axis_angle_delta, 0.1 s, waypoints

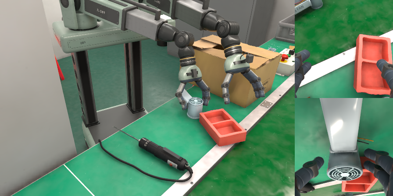R 636 84 51, 46 -5 -89, 13 99 1, 69, tips 0 -43 145, 12 43 147, -12 42 147. L 761 194 120, 61 -10 -79, -16 -99 0, 114, tips 0 66 146, 12 -65 147, -12 -65 147. Camera 1266 -422 575, -76 37 -53, 44 90 -1

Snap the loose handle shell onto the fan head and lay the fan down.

right position: -1.8 -4.8 6.8; rotation: 0.96 0.04 -0.26 0.7; gripper: 7.2; thumb: 0.0 -0.1 0.0; index: 0.0 0.3 0.0; middle: 0.0 0.2 0.0
left position: 0.0 -2.0 -0.8; gripper: 11.4; thumb: 0.0 0.0 0.0; index: 0.0 0.0 0.0; middle: 0.0 -0.1 0.0
